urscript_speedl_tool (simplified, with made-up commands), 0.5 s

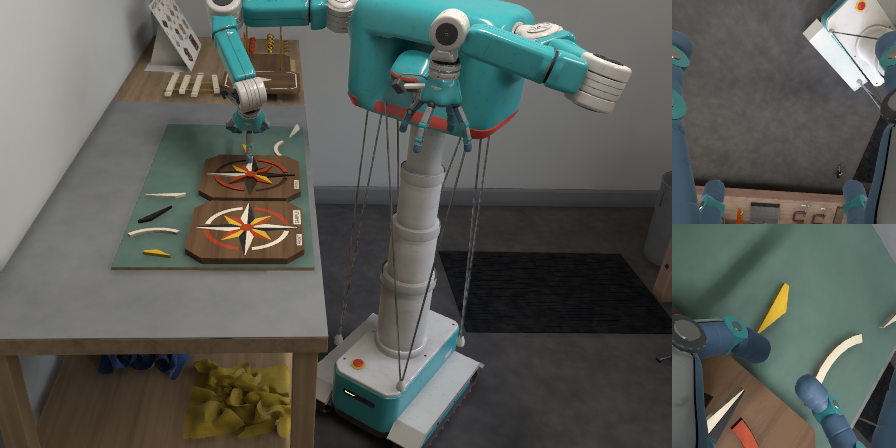R -209 705 1714, -12 75 65, 99 1 17, 26, tips 0 -20 111, 96 0 109, 0 20 112, -91 0 113. L 227 500 1239, 0 100 0, -82 0 57, 126, tips 0 73 123, 73 0 123, 0 -73 123, -73 0 123. Base. Camera 793, 3 50 87, 100 -5 0

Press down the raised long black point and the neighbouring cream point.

right: speedl(in_tool([-0.001, 0.000, 0.003, 0.00, 0.00, 0.00]), a=5)
right: rq_move(201)
right: set_thumb([0.000, 0.000, 0.000])
right: set_index([0.000, 0.000, 0.000])
right: set_middle([0.000, 0.000, 0.000])
right: set_ring([-0.006, 0.000, -0.007])
left: speedl(in_tool([-0.001, 0.000, 0.000, 0.00, 0.00, 0.00]), a=5)
left: rq_move(0)
left: set_thumb([0.000, 0.000, 0.000])
left: set_index([0.000, 0.000, 0.000])
left: set_middle([0.000, 0.000, 0.000])
left: set_ring([0.000, 0.000, 0.000])
set_base([0.000, 0.000, 0.000])
